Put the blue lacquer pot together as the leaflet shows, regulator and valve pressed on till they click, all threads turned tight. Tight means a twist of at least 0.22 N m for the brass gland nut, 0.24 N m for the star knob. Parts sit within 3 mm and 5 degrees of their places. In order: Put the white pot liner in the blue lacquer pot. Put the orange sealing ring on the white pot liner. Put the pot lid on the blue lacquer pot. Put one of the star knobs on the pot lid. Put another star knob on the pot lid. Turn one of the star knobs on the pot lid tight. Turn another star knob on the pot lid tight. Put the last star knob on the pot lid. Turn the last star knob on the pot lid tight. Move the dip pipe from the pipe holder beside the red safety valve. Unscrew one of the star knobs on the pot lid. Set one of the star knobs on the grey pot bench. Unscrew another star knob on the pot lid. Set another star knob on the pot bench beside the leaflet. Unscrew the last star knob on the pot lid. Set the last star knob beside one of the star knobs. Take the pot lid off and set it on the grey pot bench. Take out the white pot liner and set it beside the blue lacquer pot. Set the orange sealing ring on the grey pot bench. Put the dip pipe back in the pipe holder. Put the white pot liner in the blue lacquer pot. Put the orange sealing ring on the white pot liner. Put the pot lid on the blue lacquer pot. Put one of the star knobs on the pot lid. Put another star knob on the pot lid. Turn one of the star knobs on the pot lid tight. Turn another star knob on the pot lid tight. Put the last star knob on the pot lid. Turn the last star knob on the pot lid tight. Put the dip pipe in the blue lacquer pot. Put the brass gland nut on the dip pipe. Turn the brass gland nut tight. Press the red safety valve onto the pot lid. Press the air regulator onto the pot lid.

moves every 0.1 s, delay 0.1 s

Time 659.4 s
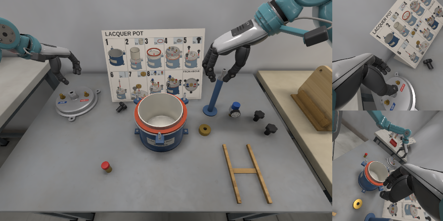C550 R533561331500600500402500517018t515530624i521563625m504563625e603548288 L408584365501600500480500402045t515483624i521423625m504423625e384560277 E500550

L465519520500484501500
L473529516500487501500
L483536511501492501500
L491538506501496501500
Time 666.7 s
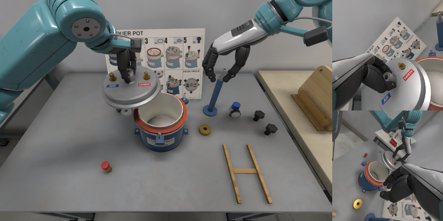C550 R533561331500600500402500517018t515530624i521563625m504563625e603548288 L476566339500600500488500401023t515473625i522436625m503435626e410550297 E500550

L547499480500502500500e527478513
L538504484500502500500e522483509
L525510490e515495505
L513515494e507506501
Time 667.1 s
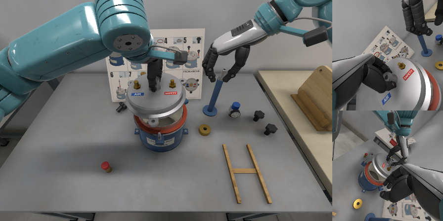C550 R533561331500600500402500517018t515530624i521563625m504563625e602548288 L492569332499600500486500401023t515473625i522436625m503436626e419544301 E500550

L505517497t503469488i498520492m501511494e501510499
L502512499e498508499
Le498504499
hold
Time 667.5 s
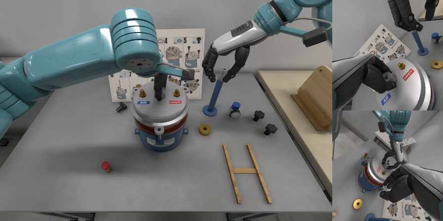C550 R533561331500600500402500517018t515530624i521563625m504563625e602548288 L494575332500600500486500401023t515473625i520435625m503436625e420547301 E500550

hold
hold
hold
hold
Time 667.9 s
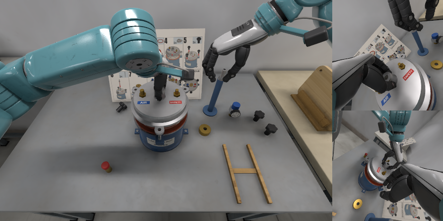C550 R533561331500600500402500517018t515530624i521563625m504563625e603548288 L494575332500600500486500401023t515473625i520435625m503436625e420547301 E500550

hold
Lt502469489m502511496
L500498499500501500500
L501498499
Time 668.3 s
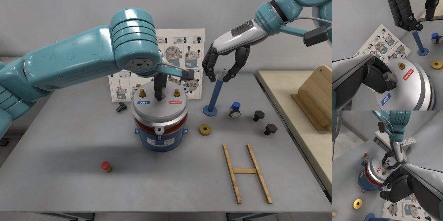C550 R533561331500600500402500517018t515530624i521563625m504563625e602548288 L494575332500600500485500401023t515473625i520436625m505435626e420547301 E500550

L501498498500501501500
L501500499
L500502499
L500503499
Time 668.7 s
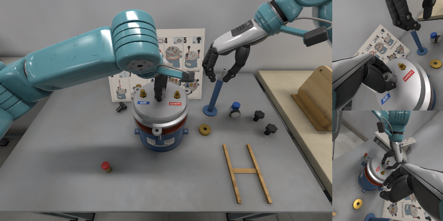C550 R533561331500600500402500517018t515530624i521563625m504563625e602548288 L494576331499600500485500401023t514473625i520436625m505435626e420547301 E500550

L500503499
L500503500
L500504500
L500498500
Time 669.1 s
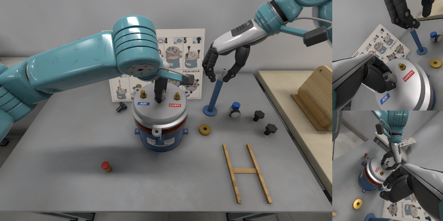C550 R533561331500600500402500517018t515530624i521563625m504563625e603548288 L494577331499600500485500401023t514473625i520436625m505435625e420548301 E500550

L500497500
hold
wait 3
L500499500500499500500
L500499500500497500500
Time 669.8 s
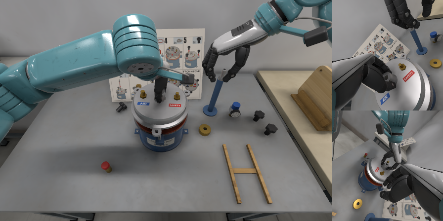C550 R533561331500600500402500517018t515530624i521563625m504563625e603548288 L494576331499600500485500401023t514473625i520436625m505435625e420548301 E500550

L500499499500496500500
L500499499500496500500
L500499500500497500500
L500499500500497500500
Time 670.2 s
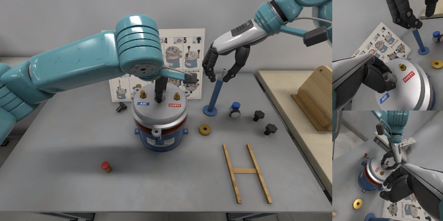C550 R533561331500600500402500517018t515530624i521563625m504563625e602548288 L494576331499600500490500400023t513473625i520436625m505435626e421548301 E500550

L500499500500496500500
L500499500500496500500t506469488m500512495
L500499500500496500500e502497501
L500499500500496500500e501493501
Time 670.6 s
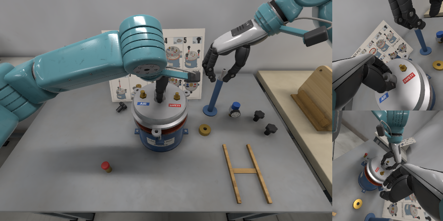C550 R533561331500600500402500517018t515530624i521563625m504563625e602548288 L494576331499600500495500400022t514473625i520437625m504435626e423548301 E500550

L500499499500497500500e500492501
L500499499500497500500e500492501
L500499500500496500500e501492501
L500499500500496500500e501491501
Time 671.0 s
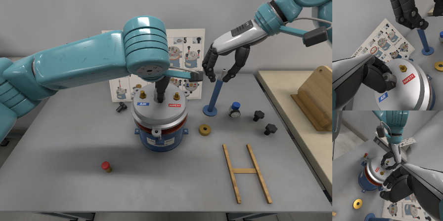C550 R533561331500600500402500517018t515530624i521563625m504563625e603548288 L494577331499600500500500400021t514472624i520437625m504435626e423545302 E500550

L500499500500496500500e501491501
L499499500500497500500e501492501
L500499500500498500500e500495501
Le500498501
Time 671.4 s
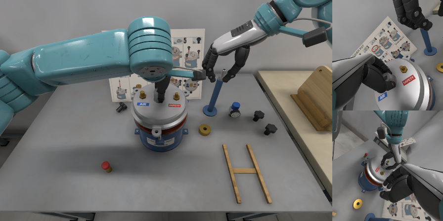C550 R533561331500600500402500517018t515530624i521563625m504563625e602548288 L494577331499600500505500400021t514472624i520437625m504435626e423542302 E500550

hold
hold
hold
L500501500
L500503500
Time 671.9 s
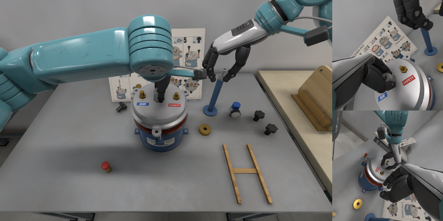C550 R533561331500600500402500517018t515530624i521563625m504563625e603548288 L494576331499600500505500400021t514472624i520438625m504435625e424541302 E500550

L500505499
L500498500
hold
hold
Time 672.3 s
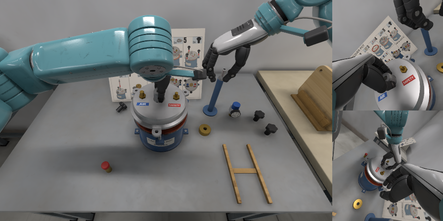C550 R533561331500600500402500517018t515530624i521563625m504563625e602548288 L494576331499600499505499400021t515472624i520438625m504435625e424541302 E500550

hold
Lt504471489i500517493m501513494
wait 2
L501499500500499500500
L503499500500498500500e503494501
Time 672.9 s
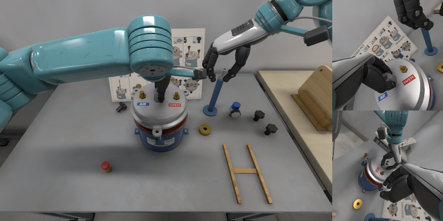C550 R533561331500600500402500517018t515530624i521563625m504563625e603548288 L494576331499600499506499400021t515472624i522438625m505435625e424541302 E500550

L503499500500497500500e503491501
L501499500500496500500e502491501
L500499500500496500500e502491501
L500499500500496500500e502491500
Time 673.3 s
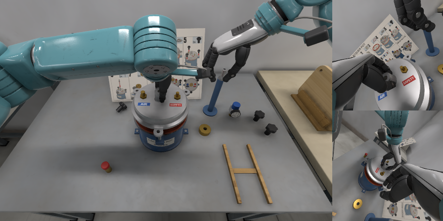C550 R533561331500600500402500517018t515530624i521563625m504563625e602548288 L495576331499600499510499401021t514472624i522438624m505434625e425537303 E500550

L500499500500496500500e502492500
L500499500500495500500e503492500
L500499500500495500500e504491501
L500499500500496500500e501491500
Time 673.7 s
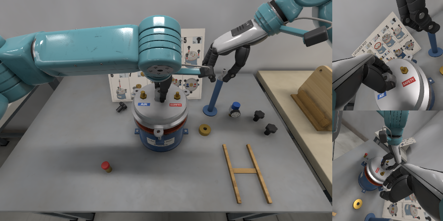C550 R533561331500600500402500517018t515530624i521563625m504563625e602548288 L495577331499600499518499402021t513472624i522438624m505434625e426534303 E500550

L500499500501497500500t507471490i498516494m500514495e501493500
L500496499501498500500e501494500
L500497499500498500500e501496500
Le501496500
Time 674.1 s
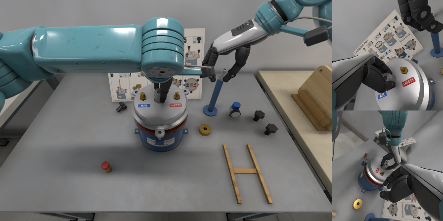C550 R533561331500600500402500517018t515530624i521563625m504563625e602548288 L495577331499600499520500402021t514472624i521438625m505434626e427532303 E500550

L501497500500498500500
hold
hold
L500498500
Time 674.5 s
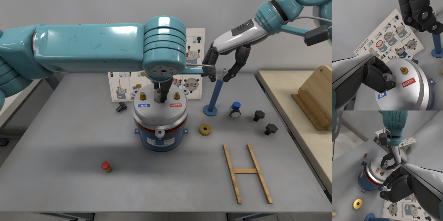C550 R533561331500600500402500517018t515530624i521563625m504563625e603548288 L495577331499600499522500402021t514472625i521438625m505434626e427532303 E500550

hold
L500498500500499500500
hold
Lt508471489m500515494
L500499499
L500502499e499499500
L500503499e499499500
L500503500500500500500e499500500
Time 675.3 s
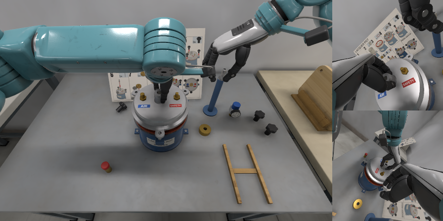C550 R533561331500600500402500517018t515530624i521563625m504563625e603548288 L495578331499600499522500402020t515472625i521439624m505434625e427532303 E500550

L500501500500501500500e498502500
L500501500500501500500e499501500
L501500500500501500500e499500500
L500500500500502500500e498500499
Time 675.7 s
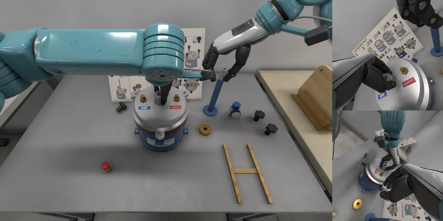C550 R533561331500600500402500517018t515530624i521563625m504563625e603548288 L495579331499600499520500402020t515472625i521439624m505434625e427533303 E500550

Le497500499
L500499499500501499500
L501500499500501500500
L501500500500502500500
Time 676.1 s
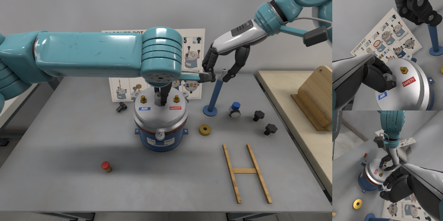C550 R533561331500600500402500517018t515530624i521563625m504563625e603548288 L495581331499600499517499401020t516472625i521439625m505435625e426534303 E500550

L501500500500502500500
L500500500500502500500
L500500499501502500500
L500500499
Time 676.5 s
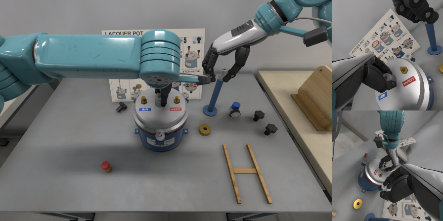C550 R533561331500600500402500517018t515530624i521563625m504563625e603548288 L495582331499600499513500401020t517472625i521438625m505435625e425534303 E500550

L500500500500501500500t504471489
L500499500500502500500
L500499500500502500500
L500499500500502500500
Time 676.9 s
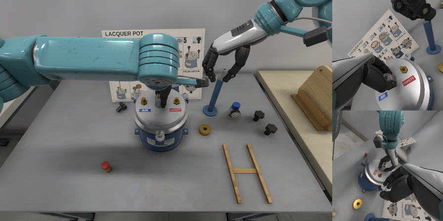C550 R533561331500600500402500517018t515530624i521563625m504563625e603548288 L495582331499600500511500401020t517472625i521438625m505435625e424535302 E500550

L500500500
L500500500500502500500t502471489
hold
hold
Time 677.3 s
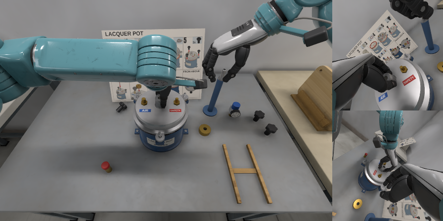C550 R533561331500600500402500517018t515530624i521563625m504563625e602548288 L495583332499600499508499400020t518472625i521438625m505435625e424535302 E500550

L500501499t501472490
Lt500480493i499509497m500514492
L500500499t499495500i498493502m500518484
Lt498519502i498471503m501524467
Lt498536499i498464501m503522454
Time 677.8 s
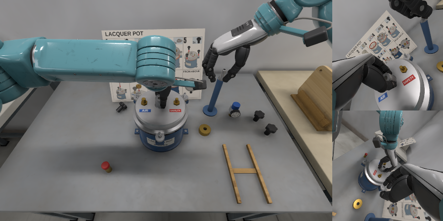C550 R533561331500600500402500517018t515530624i521563625m504563625e602548288 L494583332499600499508500400028t517477626i520429627m503439618e424535302 E500550

Lt498534498i496467497m504518458
Li496481496m502513471
L503498495501500500500t500511498m500502491
L500501501m500500495
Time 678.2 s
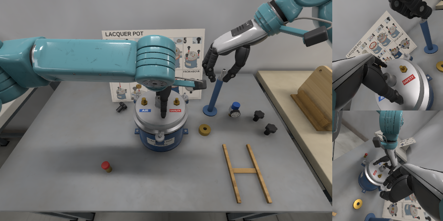C550 R533561331500600500402500517018t515530624i521563625m504563625e602548289 L495583332499600500508500400069t515510624i515396624m506457578e423535303 E500550

Lm500500496
Lt500498501i500502501
L500494499t500490501i500507501
L500486500t500484501i500512501
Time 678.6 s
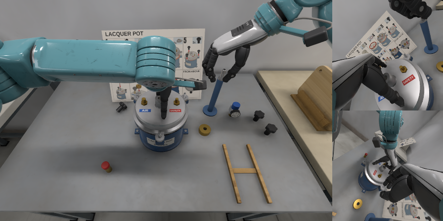C550 R533561331500600500402500517018t515530624i521563625m504563625e602548288 L495583331499600499508500400067t515510624i515399625m506456575e424535303 E500550

L499478501t500487500i500513500e501486500
L499472501i500511500e500482499
L493474505500496500500i500511500e497484498
L484481511500492500500t500499498i500505500
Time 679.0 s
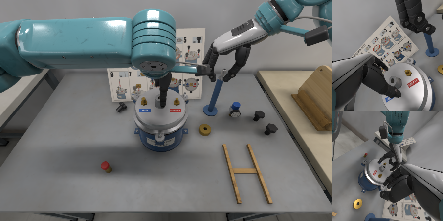C550 R533561331500600500402500517018t515530624i521563625m504563625e602548288 L493571333499600500512500401044t516496624i515417626m506457575e423529302 E500550

L474494518500488500500t500493500i500504500
L467505525500484500500t500494500i500502500
L463512527500482500500
L462514527500481500500t500496500
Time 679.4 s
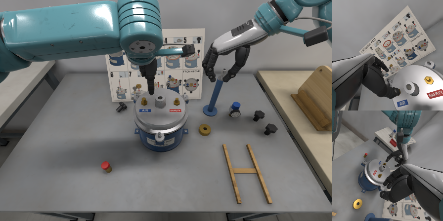C550 R533561331500600500402500517018t515530624i521563625m504563625e603548288 L481573342500600499531499405037t516490624i515419626m506457575e418530301 E500550

L462514527501481500500i500504500
L463514527501482500500t500489499i501513498m500500497e489506497
L463518526500482500500t500499500i500502500m500500499e492506498
L463522526500482500500i500496500m500500501e495509499
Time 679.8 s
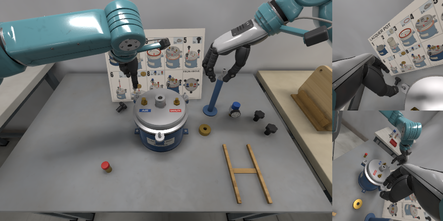C550 R533561331500600500402500517018t515530624i521563625m504563625e603548288 L463580354500600499558499419028t515484624i516426625m506457573e413533300 E500550

L467528524501483501500m500500502
L472532520501486501500m500500501
L480536515501490500500
L485537510501493500500
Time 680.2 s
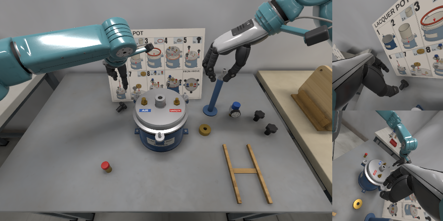C550 R533561331500600500402500517018t515530624i521563625m504563625e602548288 L452594362500600500572500431034t515487624i516420625m506457574e413540299 E500550

L490539507501495500500
L494539504e504517499
L498535502500499500500e505514499
L500527501
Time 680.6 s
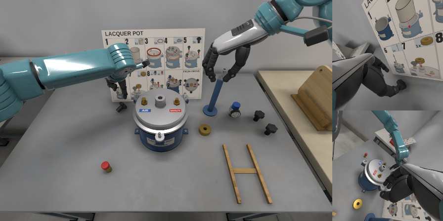C550 R533561331500600500402500517018t515530624i521563625m504563625e603548288 L450608364500600500575500434034t515487624i516420625m506457574e414547299 E500550

L500518500
hold
hold
hold
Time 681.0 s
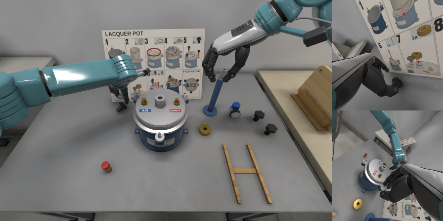C550 R533561331500600500402500517018t515530624i521563625m504563625e602548288 L450613364500600500575500434034t515487624i516420625m506457574e415550299 E500550

hold
L500506500t500496500i500503500
L499512499t500495500i500504500
L499515499t501486498i501513498m500500497
L500513500t500499500i500501500m500500499
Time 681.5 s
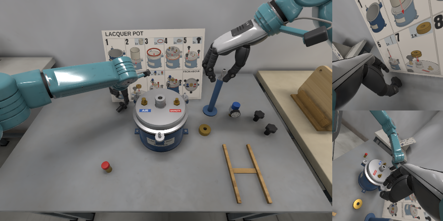C550 R533561331500600500402500517018t515530624i521563625m504563625e603548288 L450617364500600500575500434025t516481624i516425625m506457574e415552299 E500550

L501511500t500490499i500510499m500500499
L500511499t499505501i499496501m500500502
L500511500
L500510500
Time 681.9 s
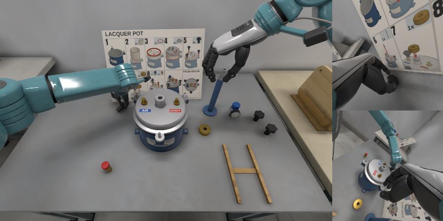C550 R533561331500600500402500517018t515530624i521563625m504563625e602548288 L450621364500600500575500434021t515478624i515428625m506457574e416555299 E500550

L500506500
L500503500i500499500
hold
hold
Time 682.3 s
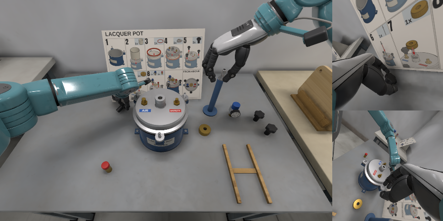C550 R533561331500600500402500517018t515530624i521563625m504563625e602548288 L450623364500600500575500434027t515482625i515424625m506457575e417556298 E500550

hold
Lt500496500i500503500
Lt500494500i500505500
hold
Lt500495500i500505500
Lt500495500i500505500
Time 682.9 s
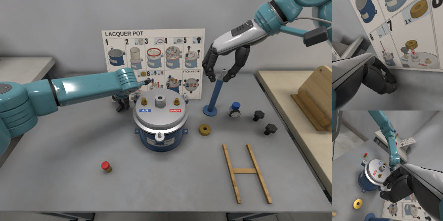C550 R533561331500600500402500517018t515530624i521563625m504563625e602548288 L450623364500600500575500434020t515477625i515429625m506457575e417556298 E500550

Lt500499500i500501500
Lt501493498i501507498m500500499
Lt501486496i501514496m500500497
Lt501481495i502518495
Lm500500497
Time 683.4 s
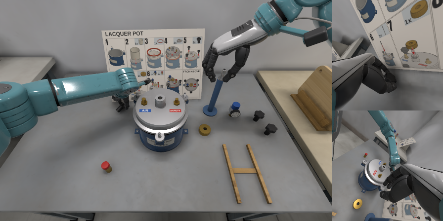C550 R533561331500600500402500517018t515530624i521563625m504563625e603548288 L450623364500600500575500434017t515475624i515431625m506456573e417556298 E500550

Lm500500497
Lt502482495m500500497
Li502518495m500500497
L500498500
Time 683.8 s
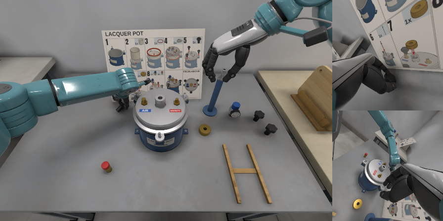C550 R533561331500600500402500517018t515530624i521563625m504563625e603548288 L450623364500600500575500434016t515475624i515431625m506456569e417556298 E500550

L500491500m500500497
L500483500
L499477499501501499500m500500497e491486501
L498474498501502497500e485484499
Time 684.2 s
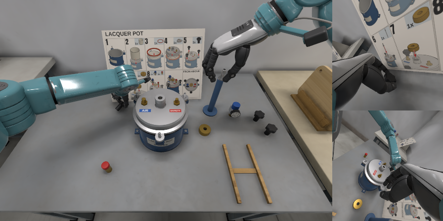C550 R533561331500600500402500517018t515530624i521563625m504563625e602548288 L450617364501600501574500433016t515475624i515431625m506456566e415552299 E500550

L496478495501505493500t501482495m500499498
L495485492501508490500
L493492490502510487500
L492496490502511486500
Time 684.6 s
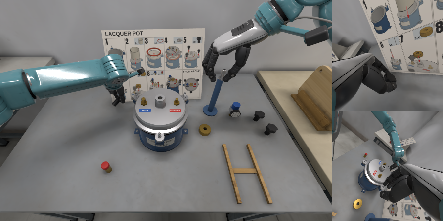C550 R533561331500600500402500517018t515530624i521563625m504563625e603548288 L449610361511599502568494427017t515475624i514431625m506455564e402549294 E500550

L491498489503512485500
L492498489503512485500
L492498489503512485500
L492499489502512485500
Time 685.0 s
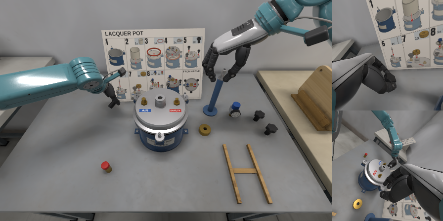C550 R533561331500600500402500517018t515530624i521563625m504563625e603548288 L446609357532595502552484416017t515475624i514431625m506455564e388550284 E500550

L492499489502512485500
L492499489502512485500
L492499490503512485500e481498477
L492499490503511485500
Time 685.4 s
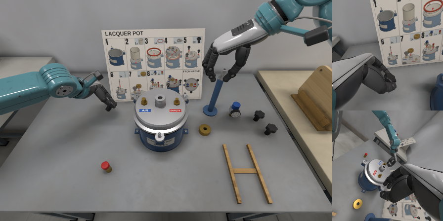C550 R533561331500600500402500517018t515530624i521563625m504563625e603548288 L443608351554584497530477407017t515475624i514431625m506455564e379550273 E500550

L492499489502511485500
L492500489502512485500
L493499490503512485500
L493500491503512485500
